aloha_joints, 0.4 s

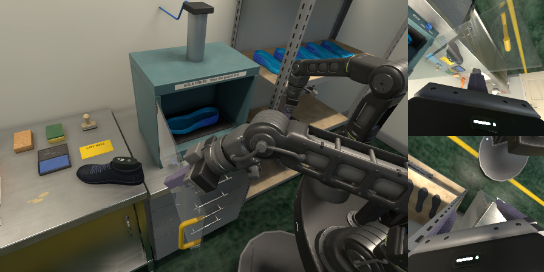R joints -91 35 -139 128 10 64 -54, 274 -396 108, 0 0 -100, 0 100 0, 110. L joints -46 -3 -35 96 -31 51 14, 584 254 306, 65 -1 -76, 2 100 0, 0. Torso joints 532. Camera 459 561 740, 14 -74 -66, -96 -26 8
[-0.812, -0.059, -0.619, 1.675, -0.533, 0.893, 0.241, 0.00, -1.590, 0.608, -2.429, 2.231, 0.183, 1.121, -0.938, 1.00, 0.532]

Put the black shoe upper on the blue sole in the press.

[-0.871, -0.250, -0.477, 1.867, -0.631, 0.969, 0.307, 0.00, -1.578, 0.614, -2.427, 2.232, 0.188, 1.121, -0.949, 1.00, 0.531]
